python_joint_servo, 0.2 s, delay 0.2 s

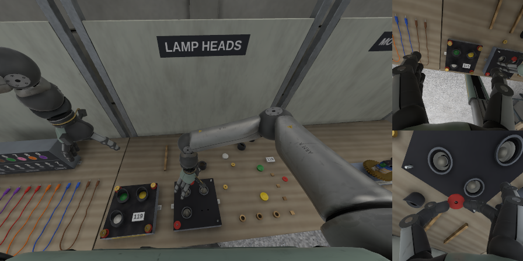R joints 82 5 -110 97 -70 -10 44, 411 26 117, 0 0 -100, -73 68 0, 23, tips 0 -23 129, 23 82 143, 0 17 131, -23 83 142. L joints 149 63 -142 121 -81 22 -122, 425 381 390, -1 0 -100, 17 -98 0, 126, tips 0 76 145, 23 -74 147, 0 -74 147, -23 -74 147. Torso joints 923. Base. Camera 136 1 800, 69 -1 -73, -1 -100 0
right.servo_j([1.433, 0.091, -1.929, 1.690, -1.219, -0.180, 0.775])
right.gripper.move(0.023)
right.move_thumb(0.000, -0.023, 0.129)
right.move_index(0.023, 0.082, 0.143)
right.move_middle(0.000, 0.017, 0.131)
right.move_ring(-0.023, 0.083, 0.142)
left.servo_j([2.603, 1.098, -2.478, 2.108, -1.417, 0.382, -2.128])
left.gripper.move(0.126)
left.move_thumb(0.000, 0.076, 0.145)
left.move_index(0.023, -0.074, 0.147)
left.move_middle(0.000, -0.074, 0.147)
left.move_ring(-0.023, -0.074, 0.147)
torso.move(0.923)
base.move(0.000, 0.000, 0.000)

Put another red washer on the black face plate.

right.servo_j([1.408, -0.142, -1.919, 1.373, -1.219, -0.098, 0.710])
right.gripper.move(0.008)
right.move_thumb(0.000, -0.020, 0.127)
right.move_middle(0.000, 0.011, 0.129)
right.move_ring(-0.023, 0.083, 0.143)
left.servo_j([2.602, 1.096, -2.476, 2.109, -1.416, 0.384, -2.126])
